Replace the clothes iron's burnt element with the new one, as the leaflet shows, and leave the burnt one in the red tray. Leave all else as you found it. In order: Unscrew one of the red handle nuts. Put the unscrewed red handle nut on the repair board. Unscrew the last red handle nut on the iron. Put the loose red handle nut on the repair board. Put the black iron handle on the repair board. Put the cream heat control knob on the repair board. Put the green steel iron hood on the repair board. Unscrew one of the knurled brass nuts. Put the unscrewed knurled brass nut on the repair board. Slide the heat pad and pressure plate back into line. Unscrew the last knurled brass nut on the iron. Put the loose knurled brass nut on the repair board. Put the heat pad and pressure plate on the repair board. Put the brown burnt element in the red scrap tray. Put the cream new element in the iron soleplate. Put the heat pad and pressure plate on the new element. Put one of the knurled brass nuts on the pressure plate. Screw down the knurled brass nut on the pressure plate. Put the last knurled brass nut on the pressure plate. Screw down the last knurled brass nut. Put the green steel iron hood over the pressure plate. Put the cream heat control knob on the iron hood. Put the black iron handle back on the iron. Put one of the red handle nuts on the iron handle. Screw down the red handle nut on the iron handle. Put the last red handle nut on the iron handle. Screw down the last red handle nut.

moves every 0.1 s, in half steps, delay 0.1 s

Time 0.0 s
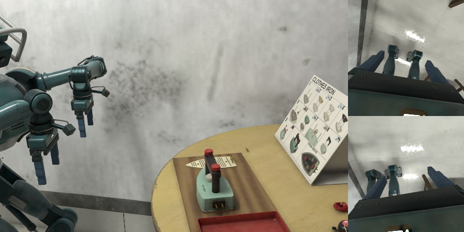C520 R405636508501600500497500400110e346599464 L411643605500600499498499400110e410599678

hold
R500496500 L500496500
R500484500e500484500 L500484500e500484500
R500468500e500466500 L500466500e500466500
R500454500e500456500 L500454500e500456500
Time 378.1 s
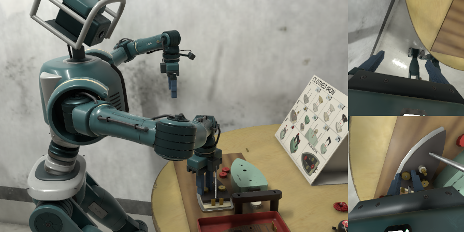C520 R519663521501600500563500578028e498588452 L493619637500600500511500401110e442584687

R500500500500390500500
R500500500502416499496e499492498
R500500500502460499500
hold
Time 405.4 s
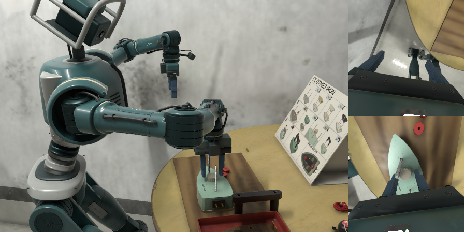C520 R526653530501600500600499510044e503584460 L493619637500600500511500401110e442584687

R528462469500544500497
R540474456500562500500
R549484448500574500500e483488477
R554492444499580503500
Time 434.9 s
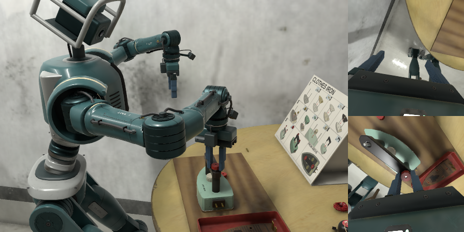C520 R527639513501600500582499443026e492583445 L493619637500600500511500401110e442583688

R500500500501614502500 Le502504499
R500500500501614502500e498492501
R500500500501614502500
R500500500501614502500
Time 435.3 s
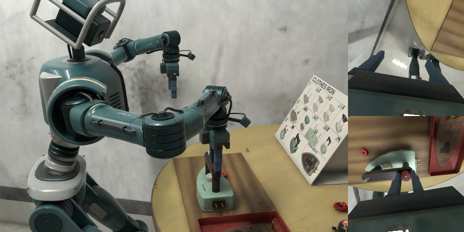C520 R527639513501600500511499401026e492582446 L493619637500600500511500401110e442584687

R500500500500612500500
R500500500500612500500
R500500500500614500500e500492500
R500500500500590500500
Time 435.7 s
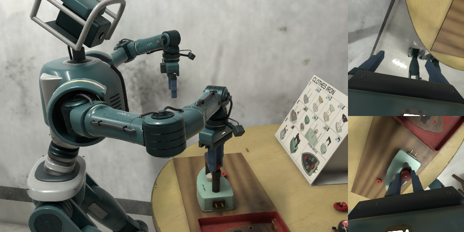C520 R527639513501600500432500426026e492582446 L493619637500600500511500401110e442584687

R500500500500542500500
hold
hold
R500500500500500500510
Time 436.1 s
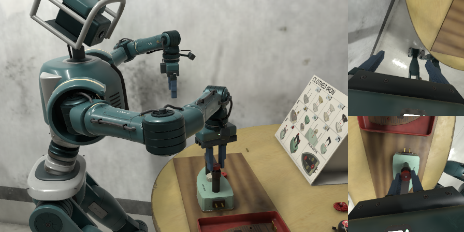C520 R527639513501600500409501459026e492581446 L493619637500600500511500401110e442584687

R500500500500500500507
hold
hold
R500500500500492500500
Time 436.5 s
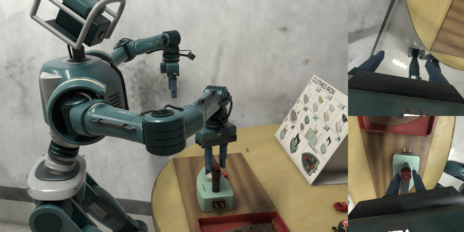C520 R527639513501600500409501459033e492581446 L493619637500600500511500401110e442584687

R500500500500452500500
R500500500500410500500
R500500500500390500500
R500500500500388500500e499500498
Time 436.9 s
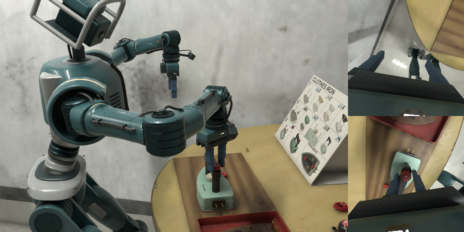C520 R527639513501600500428500430033e492582446 L493619637500600500511500401110e442584687

R500500500500386500500
R500500500500386500500
R500502500500386500500e501500502
R500500500500388500500
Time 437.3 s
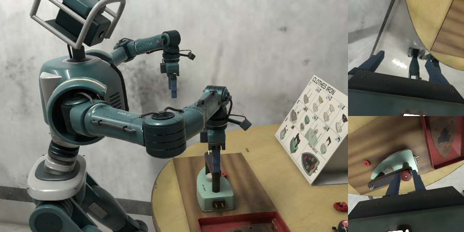C520 R527639513501600500506500400033e492583446 L493619637500600500511500401110e442584687

R500498500500388500500
R500500500500386500500
R500500500500386500500e500498500
R500500500500386500500
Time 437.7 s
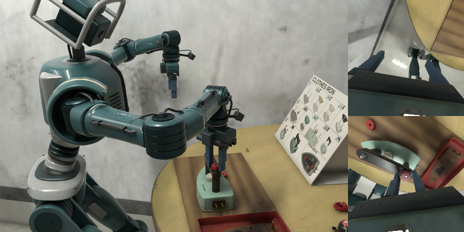C520 R527639513501600500579499439033e492584446 L493619637500600500511500401110e442584687

R500500500500386500500
R500502500500388500500
R500500500500388500500e500498500
R500500500500386500500
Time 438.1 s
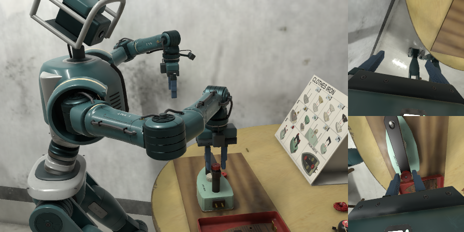C520 R527639513500600500598500520033e492584446 L493619637500600500511500401110e442583687

R500500500500386500500
R500500500500386500500
R500500500502386499500e500500500
R500500500502388499500 Le498500501
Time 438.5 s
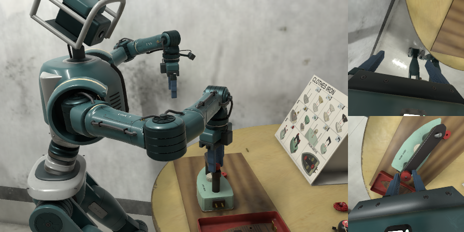C520 R527639513500600500549500587033e493585446 L493619637500600500511500401110e442583687

R500500500501388497500e497496499
R500500500499386498500
R500498500500386500500
R500500500500394500467
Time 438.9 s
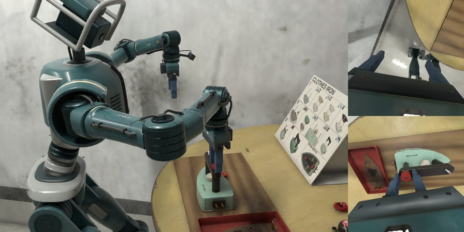C520 R527639513501600500466501594033e492584446 L493619637500600500511500401110e442584687

R500500500500434500500
Re499492498
R500500500
R500500500500508500500
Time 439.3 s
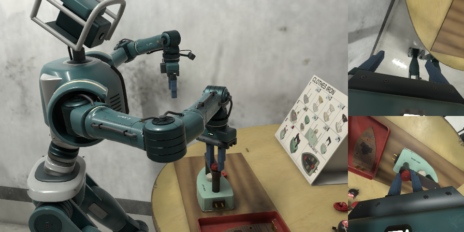C520 R527639513501600500424501565024e492585446 L493619637500600500511500401110e442584687

R500500500500548500500
R500500500500590500500
R500500500500610500500
R500500500500612500500e500496500
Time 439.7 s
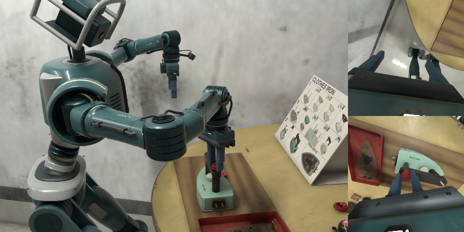C520 R527639513501600500452501587024e492585446 L493619637500600500511500401110e442584687

R500500500500612500500
R500500500500614500500
R500500500500614500500
R500500500500614500500e501496502
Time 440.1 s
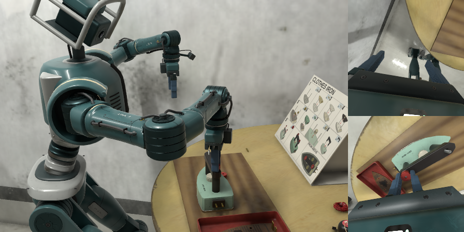C520 R527639513501600500534500594024e492584446 L493619637500600500511500401110e442583687

R500500500500614500500
R500500500500614500500
R500500500500614500500e501496502
R500500500500614500500
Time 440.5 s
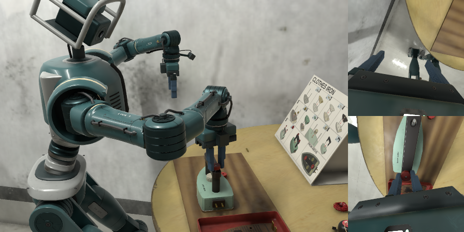C520 R527639513501600499594499535024e492584446 L493619637500600500511500401110e442583688

R500500500500612500500
R500500500500612500500e501498502
R500500500500614500500 Le504504498
R500500500500614500500e500494500
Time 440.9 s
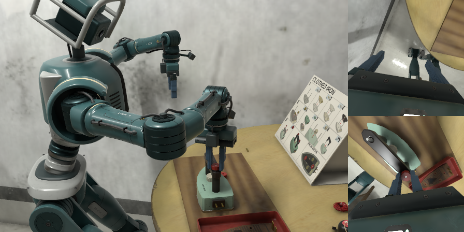C520 R527639513501600499588499453024e492584446 L493619637500600500511500401110e442583688

R500500500500614500500 Le502502499
R500500500500614500500e500496500
R500500500500614500500
R500500500500614500500
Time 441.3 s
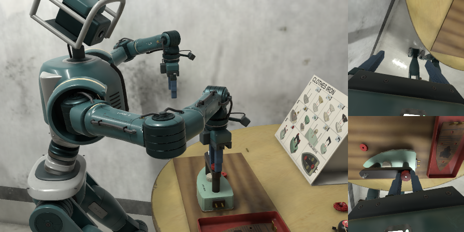C520 R527639513501600500522499402024e492583446 L493619637500600500511500401110e442583688

R500500500500614500500e498492501
R500500500500614500500
R500500500500614500500
R500500500500604500500
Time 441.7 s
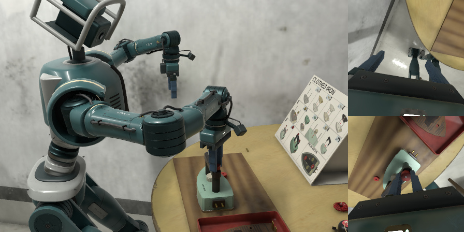C520 R527639513501600500440500420024e492582446 L493619637500600500511500401110e442584687

R500500500500566500500
hold
hold
R500500500500500500500
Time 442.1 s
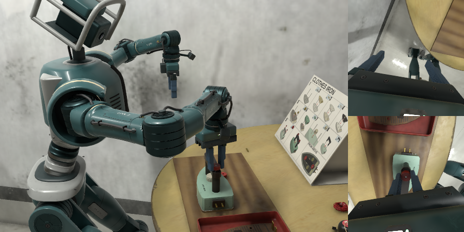C520 R527639513501600500409501459024e492582446 L493619637500600500511500401110e442584687

hold
R500500500500500500510
R500500500500500500509
hold
hold
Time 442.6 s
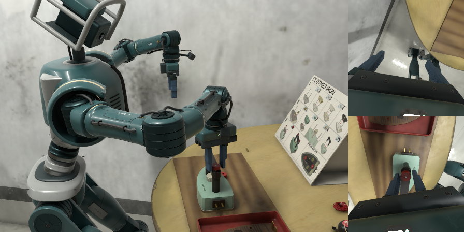C520 R527639513501600500409501459033e492582446 L493619637500600500511500401110e442584687

R500500500500492500500
R500500500500452500500
R500500500500410500500
R500500500500392500500
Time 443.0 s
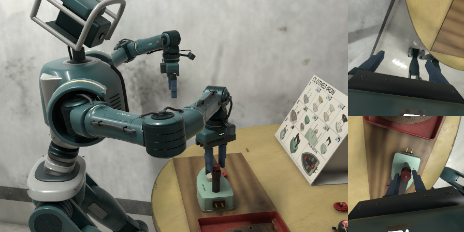C520 R527639513501600500422501438033e492583446 L493619637500600500511500401110e442584687

R500500500500388500500e500500500
R500500500500386500500
R500500500500386500500
R500502500500386500500e500500500
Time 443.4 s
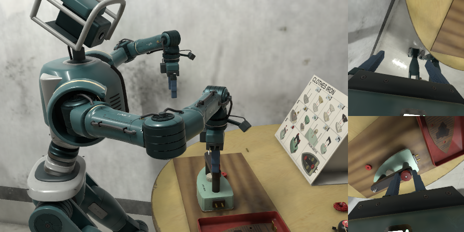C520 R527639513501600500495500400033e492583446 L493619637500600500511500401110e442584687

R500500500500386500500
R500500500500386500500
R500500500500386500500
R500500500500388500500e500498500
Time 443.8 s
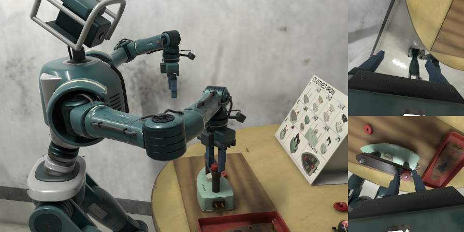C520 R527639513501600500573499431033e492584446 L493619637500600500511500401110e442584687

R500500500500388500500
R500500500500386500500
R500500500500386500500
R500500500500388500500e499498498
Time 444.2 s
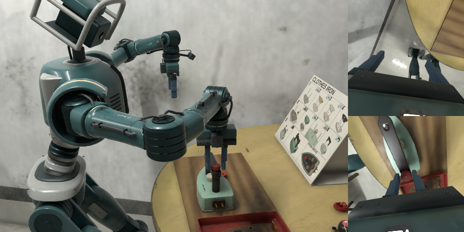C520 R527639513500600500600500510033e492585446 L493619637500600500511500401110e442584687

R500500500502388499500
R500500500502386499500
R500500500499386498500e500498500
R500500500499388498500
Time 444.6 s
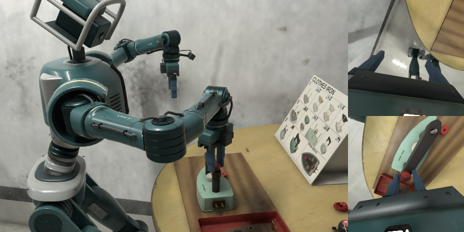C520 R527639513500600500558500582033e492585445 L493619637500600500511500401110e442584687

R500500500500386500500
R500500500500386500500
R500500500500388500500e500498500
R500500500500386500500
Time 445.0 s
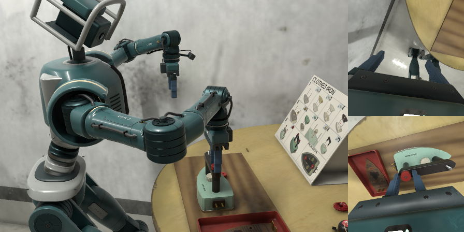C520 R527639513501600500476500597033e492586446 L493619637500600500511500401110e442584687

R500500500500394500467
R500500500500434500500
hold
hold
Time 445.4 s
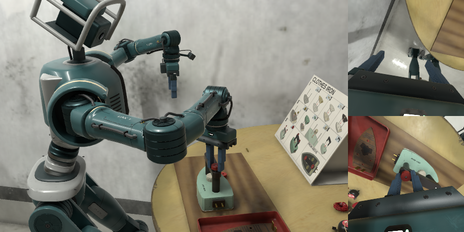C520 R527639513501600499424501565026e492586446 L493619637500600500511500401110e442584687

R500500500500508500500
R500500500500548500500
R500500500500590500500e500496500
R500500500500610500500
